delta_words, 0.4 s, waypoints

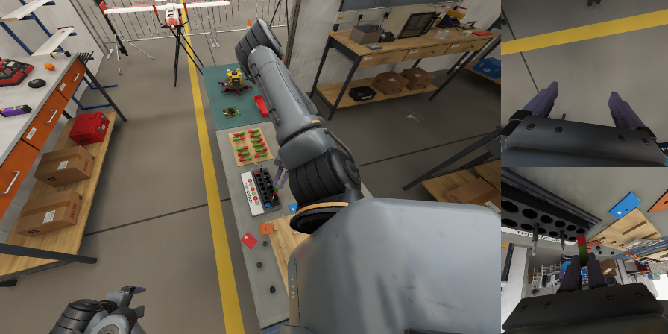R 115 602 331, -34 70 -62, 88 -1 -48, 17. L -374 696 -72, 0 100 0, -8 0 -100, 94. Base. Head -85 55. Camera 716, 0 82 57, 100 0 0

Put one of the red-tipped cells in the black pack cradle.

R left 3 down 14 near 6 tipaway 0 close 16 L left 1 B500500500 E500500
